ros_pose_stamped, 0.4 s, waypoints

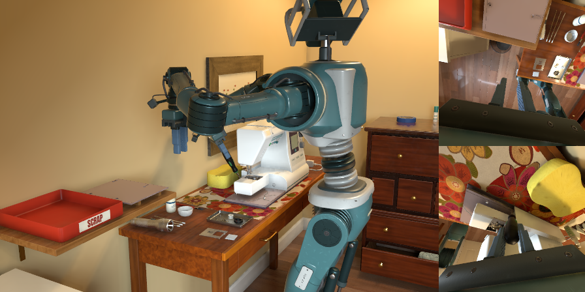R 533 -263 934, -36 -30 -88, 70 -71 -5, 25. L 357 329 1098, 0 0 -100, -1 -100 0, 23. Base. Camera -393 1389 1382, 49 -85 -21, -87 -50 -2
right_pose: {position: {x: 0.5328, y: -0.2630, z: 0.9343}, orientation: {x: 0.895, y: 0.374, z: -0.232, w: 0.072}}
right_gripper: {position: 0.0253}
left_pose: {position: {x: 0.3567, y: 0.3286, z: 1.0979}, orientation: {x: -1.000, y: 0.003, z: -0.001, w: 0.001}}
left_gripper: {position: 0.0233}
base: {forward: 0.0000, left: 0.0000, turn_left: 0.000}

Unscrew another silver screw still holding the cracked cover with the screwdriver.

right_pose: {position: {x: 0.5271, y: -0.2676, z: 0.9359}, orientation: {x: 0.896, y: 0.374, z: -0.229, w: 0.069}}
right_gripper: {position: 0.0003}
left_pose: {position: {x: 0.3566, y: 0.3283, z: 1.0980}, orientation: {x: -1.000, y: 0.003, z: -0.001, w: 0.001}}
